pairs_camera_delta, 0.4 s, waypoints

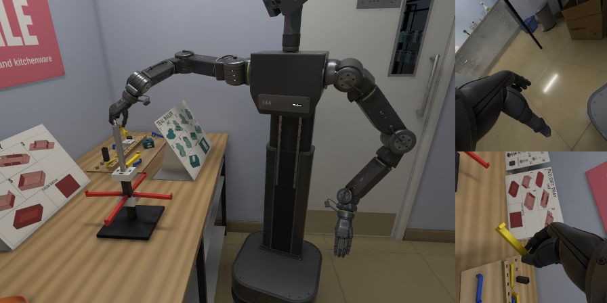R -447 -108 1134, -17 76 62, -79 27 -55, 7, tips 13 28 106, 18 48 105, 4 48 105, -8 34 56, -18 33 50. L 448 384 1111, 2 92 39, 39 -37 84, 81, tips 13 10 103, 18 -89 104, 3 -90 105, -11 -90 102, -24 -88 86. Base. Camera 1386, -2 -92 -39

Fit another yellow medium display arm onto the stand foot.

R: position x=+92 y=+11 z=-143 rotation rx=-0.1 ry=-19.5 rz=-11.5 grip=-7 thumb thumb_x=+1 thumb_y=+13 thumb_z=-4 index index_x=-1 index_y=-7 index_z=-3 middle middle_x=-1 middle_y=-6 middle_z=-2 ring ring_x=+0 ring_y=+0 ring_z=+0 little little_x=+0 little_y=+0 little_z=+0 | L: position x=+0 y=+0 z=+0 rotation rx=-0.1 ry=+0.0 rz=+0.0 thumb thumb_x=+0 thumb_y=+0 thumb_z=+0 | base forward=+0 left=+0 turn_left=+0.0
